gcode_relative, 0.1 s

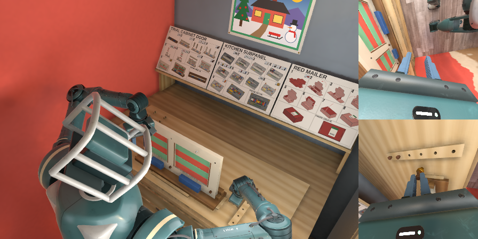R 558 -219 113, 42 17 -89, -90 -1 -43, 11. L 321 136 367, -1 0 -100, -92 40 1, 36. Base. Camera -255 -505 1154, 63 49 -61, 63 -78 3

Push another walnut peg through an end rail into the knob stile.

T1 G91 G1 X-5.9 Y3.5 Z3.7 A-2.0 B-2.4 C2.7 S0.0
